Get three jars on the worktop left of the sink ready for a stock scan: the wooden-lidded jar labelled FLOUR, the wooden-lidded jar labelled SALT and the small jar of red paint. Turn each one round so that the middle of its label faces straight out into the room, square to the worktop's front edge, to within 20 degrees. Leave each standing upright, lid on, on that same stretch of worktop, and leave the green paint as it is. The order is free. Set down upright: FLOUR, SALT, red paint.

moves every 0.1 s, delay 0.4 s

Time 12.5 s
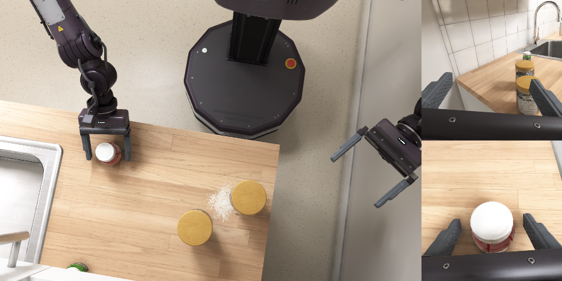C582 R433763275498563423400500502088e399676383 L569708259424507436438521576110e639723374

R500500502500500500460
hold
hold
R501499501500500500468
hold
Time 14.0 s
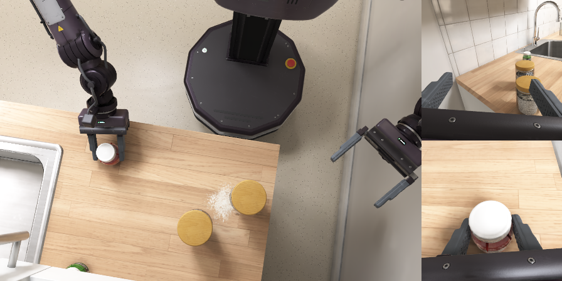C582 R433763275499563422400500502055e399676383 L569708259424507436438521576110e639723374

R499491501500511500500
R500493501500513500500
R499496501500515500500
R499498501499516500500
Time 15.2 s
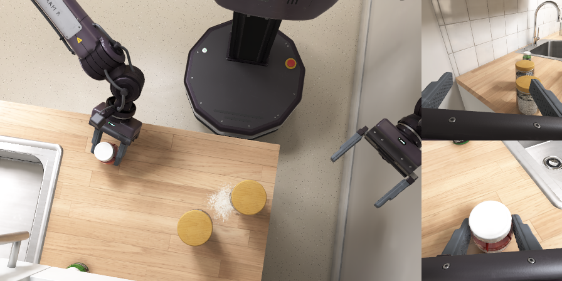C582 R432759276461563433414501551055e400684373 L569708259424507436438521576110e639723374

hold
hold
R500500501
R500501501
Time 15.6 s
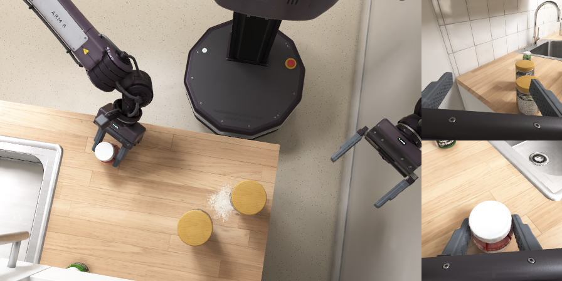C582 R432759276454563437419500559055e400687368 L569708259424507436438521576110e639723374

R501505501
R500509501
R500508501
R500505501500500500533
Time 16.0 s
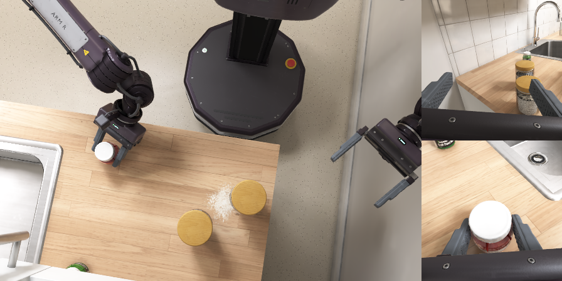C582 R432759276454563438419500559055e400688368 L569708259424507436438521576110e639723374

hold
hold
hold
hold
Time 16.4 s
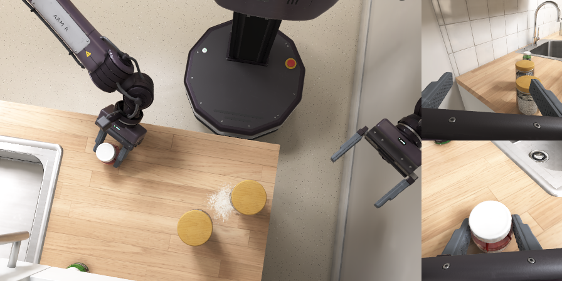C582 R432763276454563438420500559055e400688367 L569708259424507436438521576110e639723374

hold
hold
hold
hold
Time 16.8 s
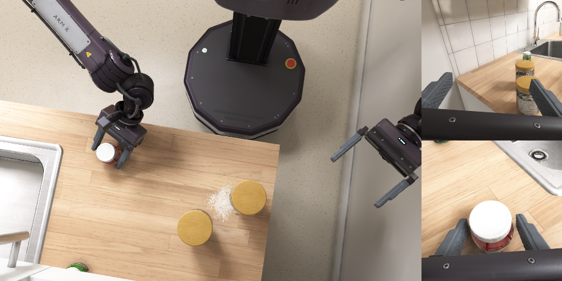C582 R432763276454563438420500559082e401688367 L569708259424507436438521576110e639723374

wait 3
R500500501
hold
R500500501
hold
hold
R501493500499496500500
R501487498499492500500
R501481496500488500500
R502477495500485500500
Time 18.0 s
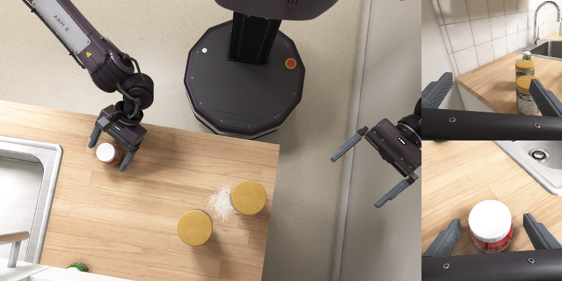C582 R432764276454563438420500559088e401688367 L569708259424507436438521576110e639723374

R504474494499482500500
R506474493499481500500
R508474492500481500500
R509475491500481500522
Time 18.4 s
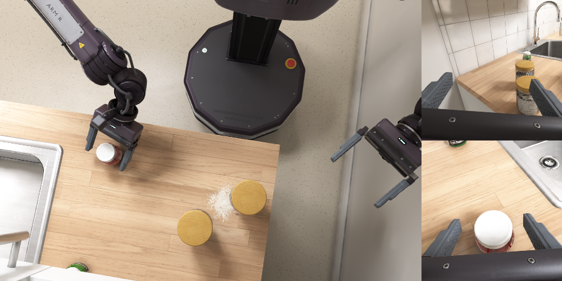C582 R432757274463563432412500548088e400683372 L569708259424507436438521576110e639723374

R511477490500481500500
R512478489499481500500
R513479489499481500500
R514480489500481500500
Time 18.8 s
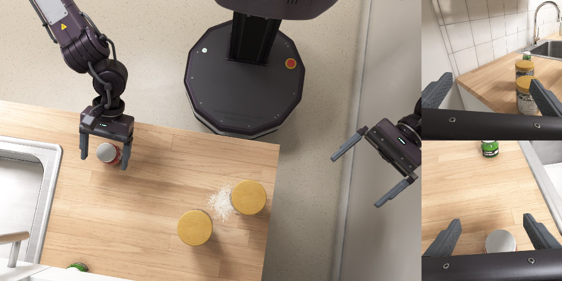C582 R435745270486563423402500517088e399675383 L569708259424507436438521576110e639723374

R516482488500481500500
R517484487500481500500
R519486486500481499500
R520487486499481499500
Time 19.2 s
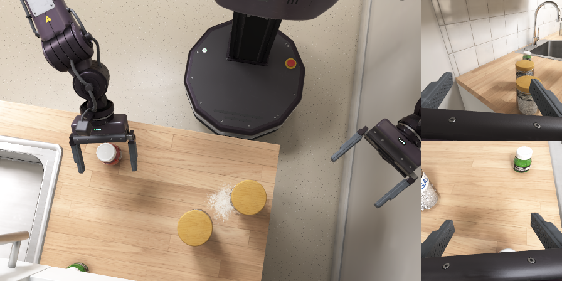C582 R441736265509562422401500488110e400674384 L569708259424507436438521576110e639723374

R520489486499482500500
R521490485499482500500
R521492485500481500500
R522495485500481500500
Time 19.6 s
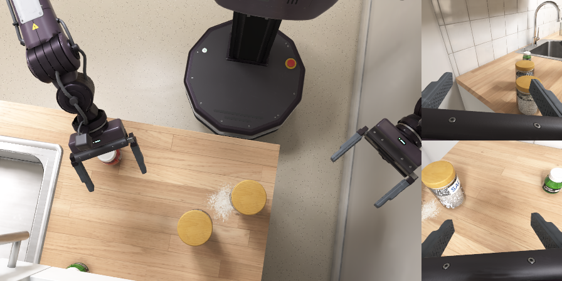C582 R448731260529562427407500463110e399675380 L569708259424507436438521576110e639723374

R522496485500481500500
R522498485500481500500
R522500485499481499500e509504462
R522503486500481499500e512501460
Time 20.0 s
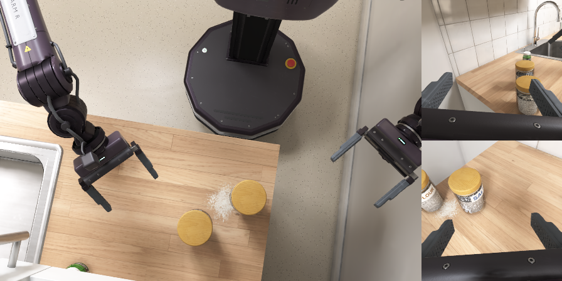C582 R457727253549561438421500438110e399678369 L569708259424507436438521576110e639723374

R521505486500482500500
R521507486499482500500
R518509488500483500500
R515509491500486500500
